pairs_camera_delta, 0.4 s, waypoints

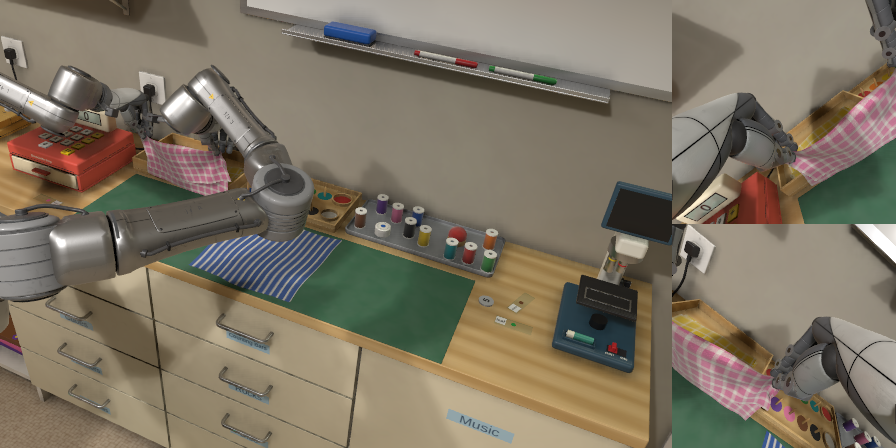R -275 -179 1444, 3 63 78, 31 -75 59, 0, tips 17 41 134, 26 51 135, 9 52 136, -11 51 132. L -466 -225 1501, 9 64 76, -49 69 -53, 0, tips 17 -44 135, 27 -54 136, 5 -54 135, -11 -51 131. Base. Camera 851, 7 -82 -56

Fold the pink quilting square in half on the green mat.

R: position x=+0 y=+3 z=+2 grip=+1 thumb thumb_x=+4 thumb_y=+35 thumb_z=-17 index index_x=-7 index_y=-18 index_z=-9 middle middle_x=-3 middle_y=-11 middle_z=-6 ring ring_x=+0 ring_y=+0 ring_z=+0 | L: position x=+0 y=+3 z=+2 thumb thumb_x=+5 thumb_y=-38 thumb_z=-20 index index_x=-8 index_y=+21 index_z=-10 middle middle_x=+0 middle_y=+10 middle_z=-5 ring ring_x=+0 ring_y=-1 ring_z=+0 | base forward=+0 left=+0 turn_left=+0.0
